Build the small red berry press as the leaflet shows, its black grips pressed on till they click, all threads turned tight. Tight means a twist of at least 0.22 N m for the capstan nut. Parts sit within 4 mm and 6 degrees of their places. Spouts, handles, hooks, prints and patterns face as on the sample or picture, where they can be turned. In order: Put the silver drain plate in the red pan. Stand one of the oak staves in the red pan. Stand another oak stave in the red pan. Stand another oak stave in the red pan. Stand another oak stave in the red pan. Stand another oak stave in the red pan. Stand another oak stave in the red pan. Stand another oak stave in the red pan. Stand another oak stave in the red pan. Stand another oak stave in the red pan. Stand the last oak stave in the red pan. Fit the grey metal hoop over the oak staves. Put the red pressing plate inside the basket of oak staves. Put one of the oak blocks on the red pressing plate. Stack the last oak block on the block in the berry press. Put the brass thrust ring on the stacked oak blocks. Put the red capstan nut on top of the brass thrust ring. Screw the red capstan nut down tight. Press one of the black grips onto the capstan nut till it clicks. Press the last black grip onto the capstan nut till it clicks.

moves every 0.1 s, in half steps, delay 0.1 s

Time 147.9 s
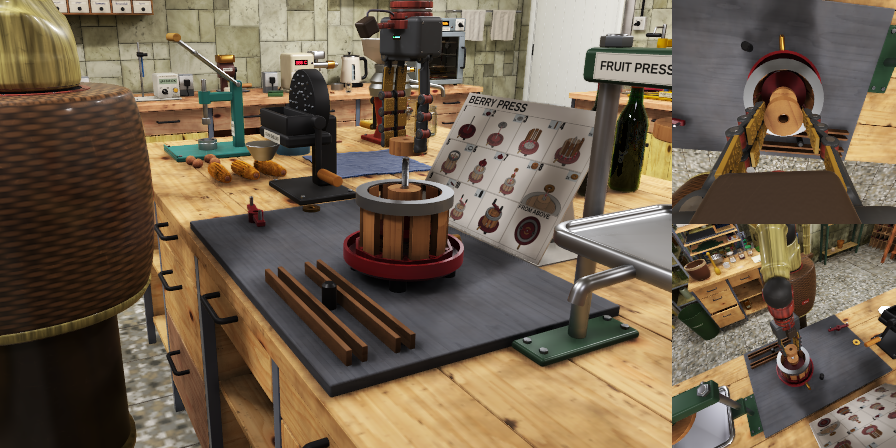C519 R529545487500600500557500418051e454402485

hold
hold
R496496503
R494496503
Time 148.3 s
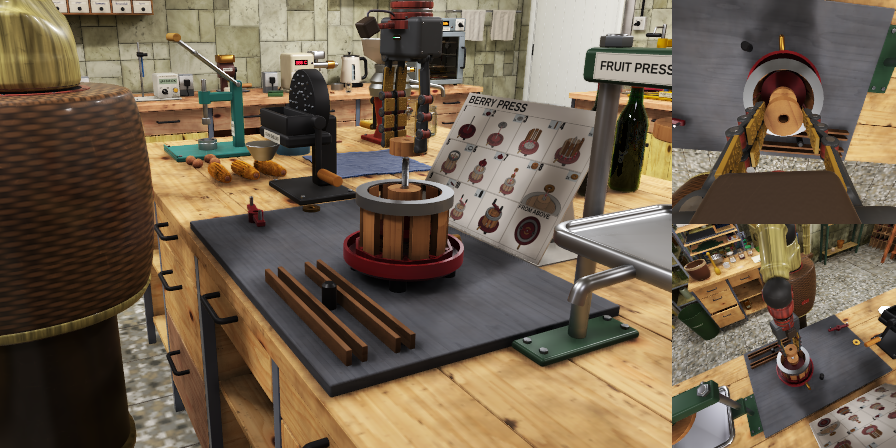C519 R529545487500600500557500418051e454402484

hold
hold
hold
R498498500
R498500500
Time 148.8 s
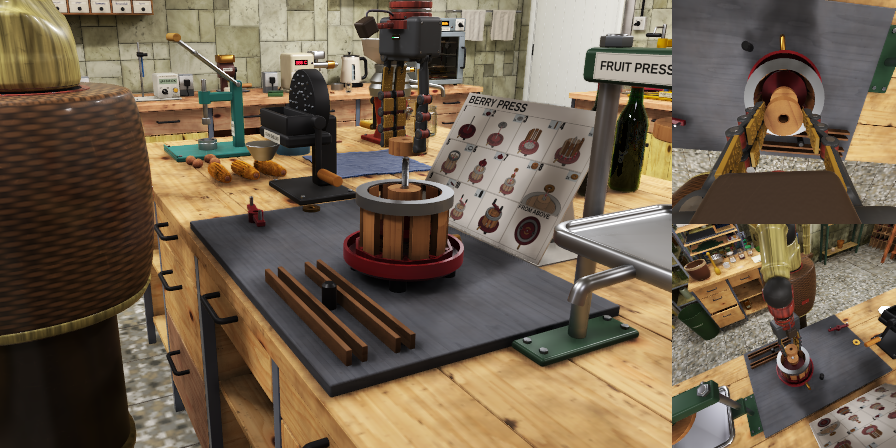C519 R529545487500600500557500418051e454402485

R498504500
R496506499498500500500
R496506499
R498504500
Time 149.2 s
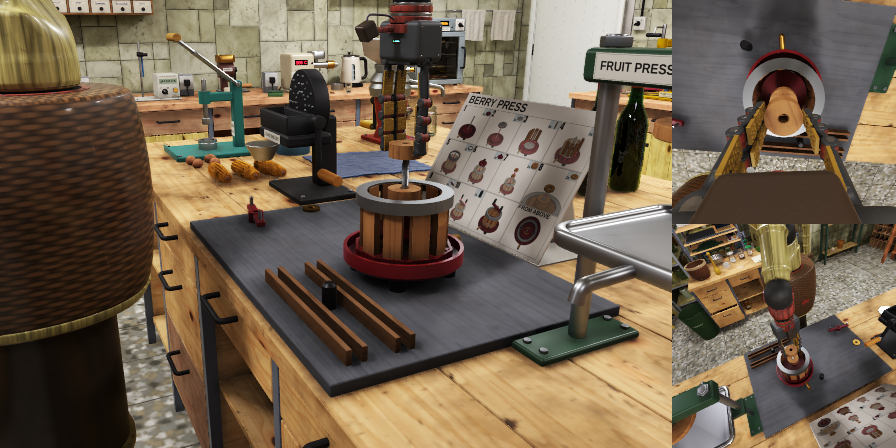C519 R529547487500600499557500418051e454403485

R498504500
R496504501
R496502501
hold
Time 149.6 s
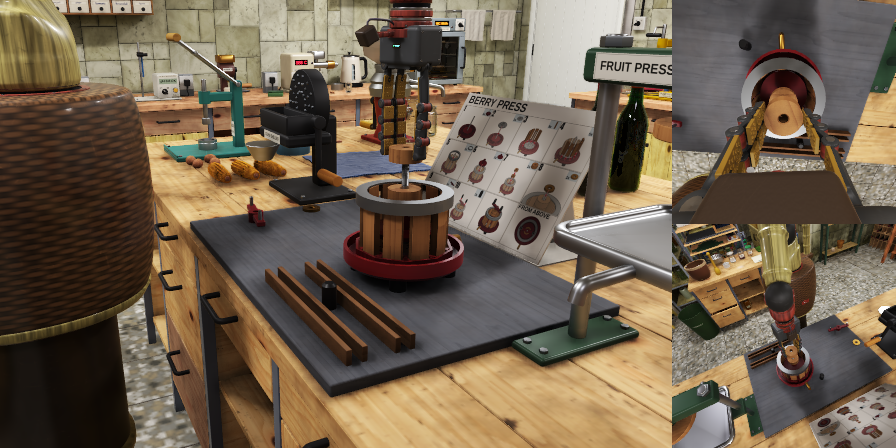C519 R529549487500600499557500418051e455404485

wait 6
R496514501
R496532501
R494546499
R496544501
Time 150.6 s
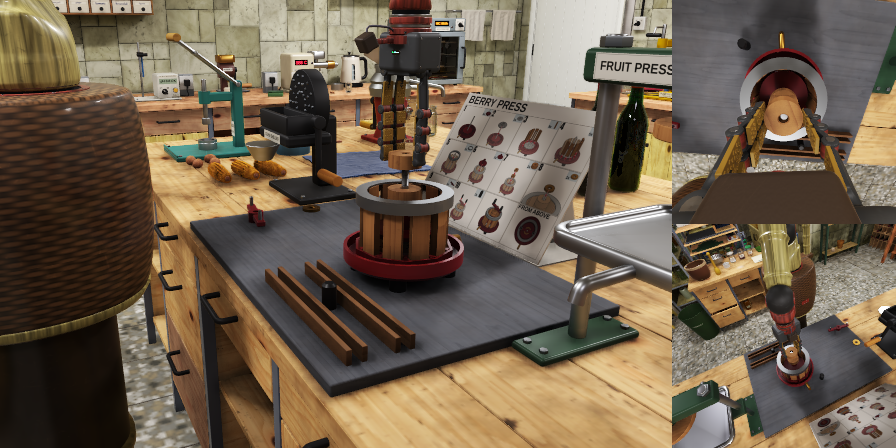C519 R529553487500600499557499418051e458407485

R496532501
R496518501500500500513
hold
hold
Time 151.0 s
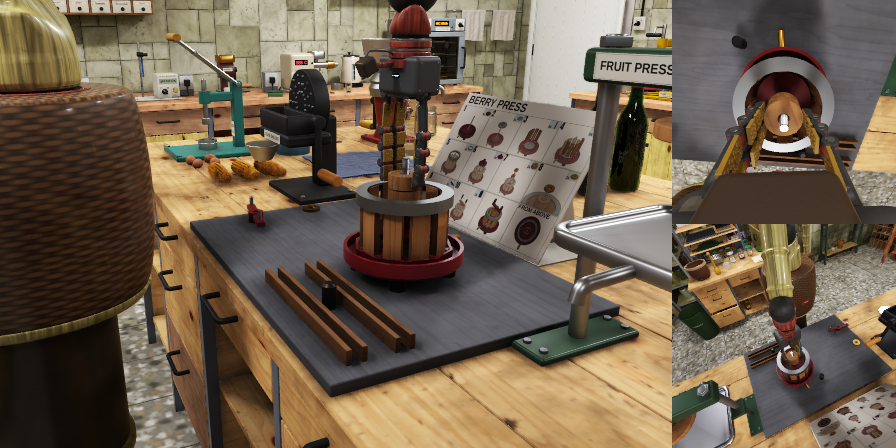C519 R529559487499600499557500418051e460410485

hold
hold
hold
hold
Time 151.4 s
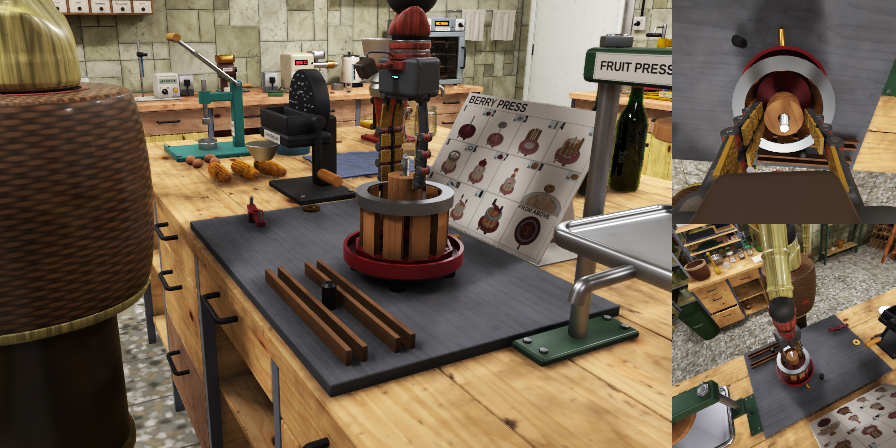C519 R529560487499600499557500418063e461411485

hold
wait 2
R498478500502500498500
R496454503502500498490
R493424509
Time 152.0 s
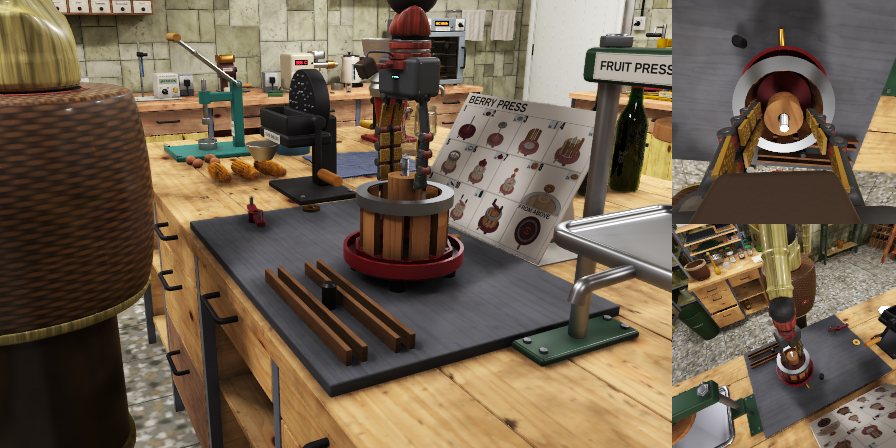C519 R529558487500600500557500418064e458408485

R486414524
R474438553
R460480579
R450518597
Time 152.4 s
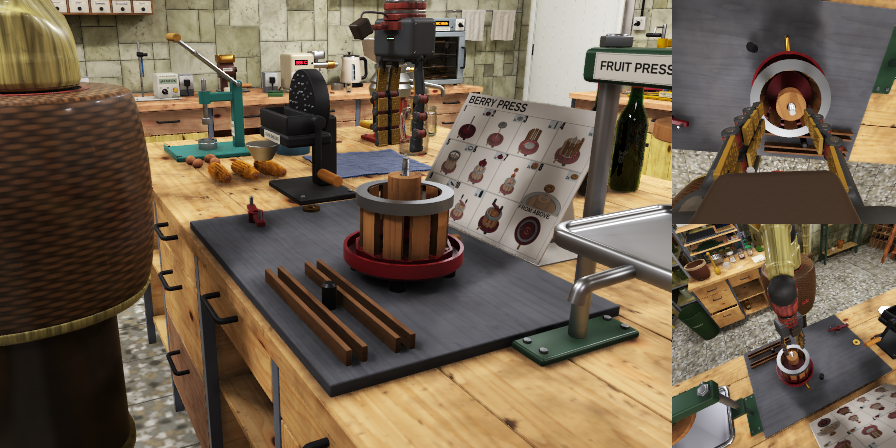C519 R527545492501600500557500418055e452401487

R449536605
R447546605
R443546606
R443544606
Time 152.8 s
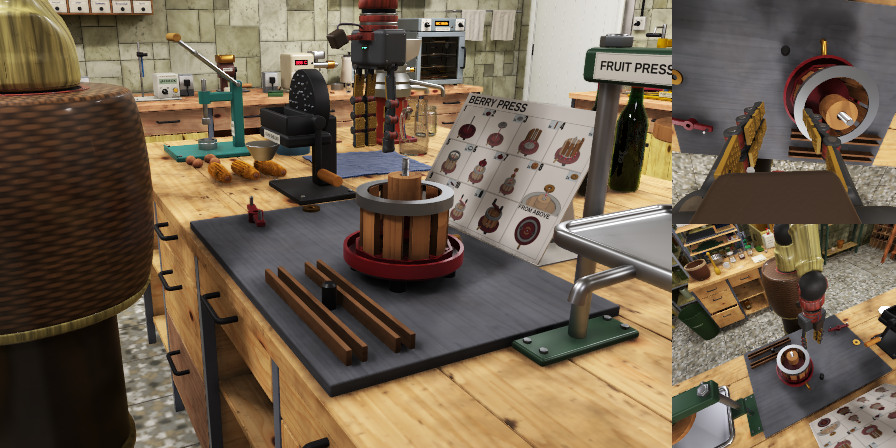C519 R517551512500600499557499418054e450402498

R443544606
R446542607
R446540607
R446538609
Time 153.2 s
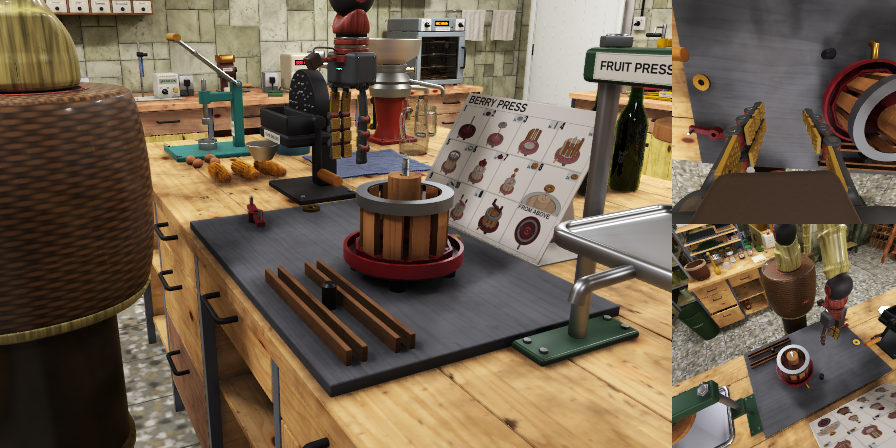C519 R506561534500600499557499418054e449406511

R446536609
R446532611
R446532609
R449542603
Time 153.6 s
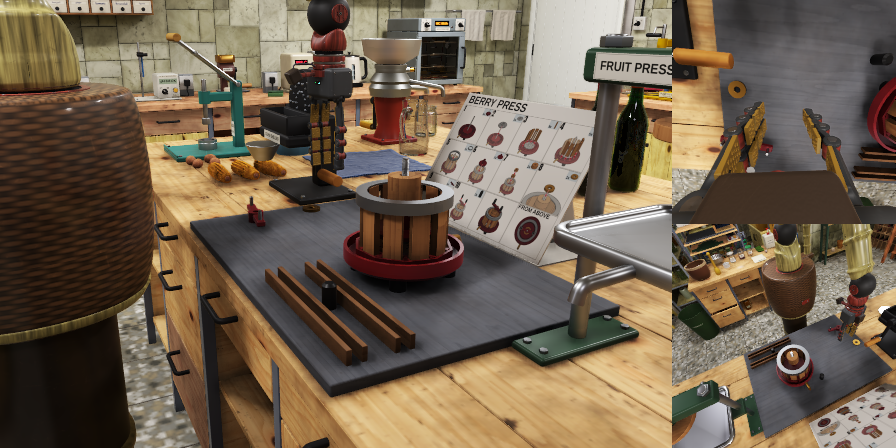C519 R494569560500600499557499418054e446413529

R453558592
R466580568
R478592544
R491580518
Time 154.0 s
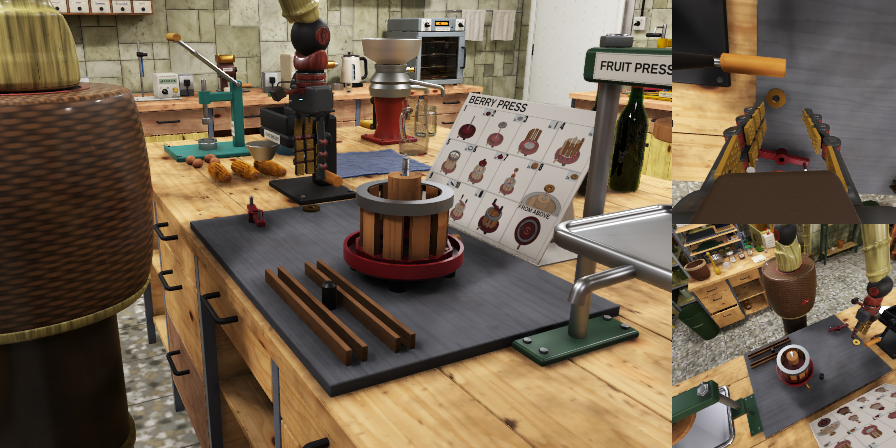C519 R486583577500600499557499418054e446426542

R499552504
R502522498
hold
hold
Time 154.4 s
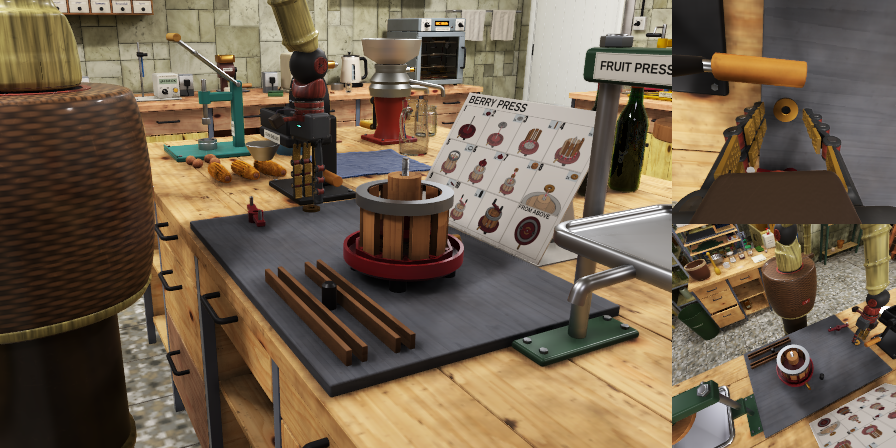C519 R486593579500600499557500418054e448432544

hold
R500498498
R502498498
R503500495
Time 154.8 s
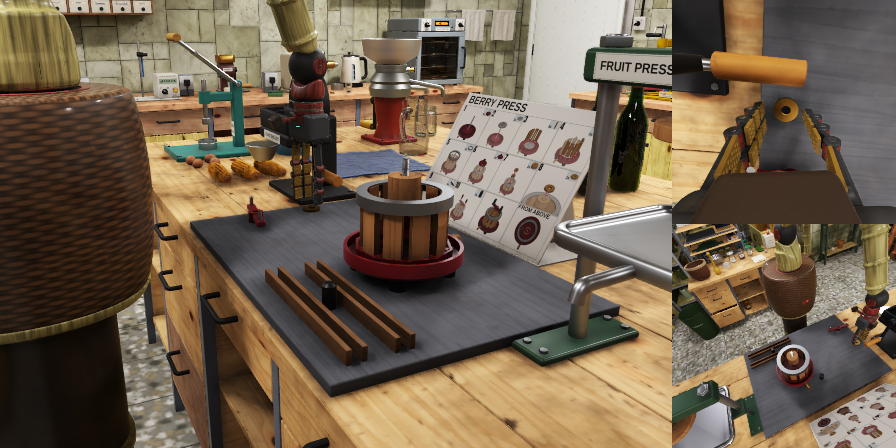C519 R485593579500600500557500418054e448432544

hold
hold
hold
R499504496
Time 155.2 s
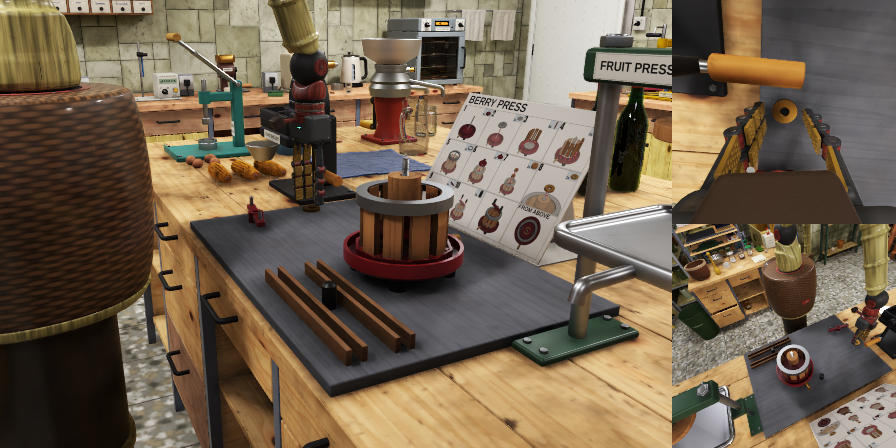C519 R486593579500600500557500418054e448432544

R499512496
R499518496
R498516498
R498508498
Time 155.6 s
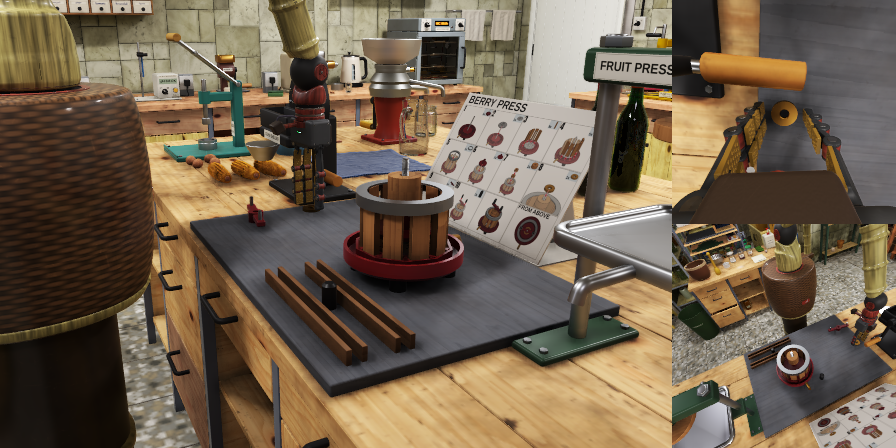C519 R486596579500600500557500418054e449434545

hold
R499496496
R499498496500500500460
R499498496500500500460
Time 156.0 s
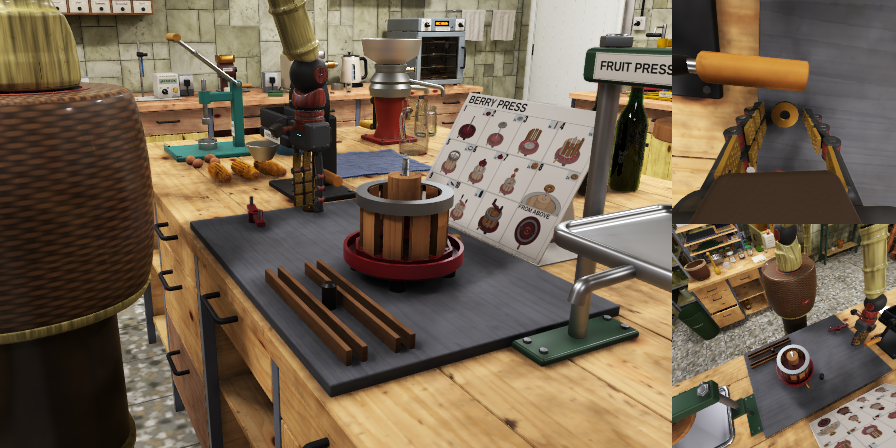C519 R486597579500600500557500418054e449435545

R500496498500500500460
R500496498
hold
R500498498500500500460
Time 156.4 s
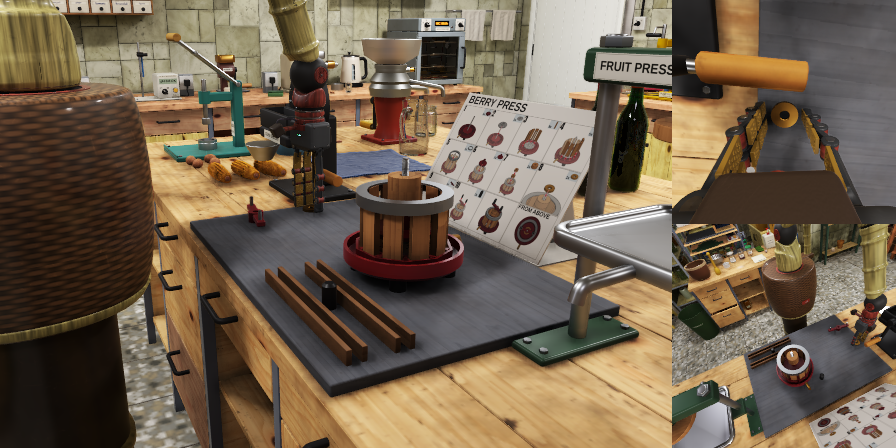C519 R486597579500600500557500418048e449435545

R500496498500500500460
R500496498500500500490
R499496496502500500490
R499496496502500500490e510504511
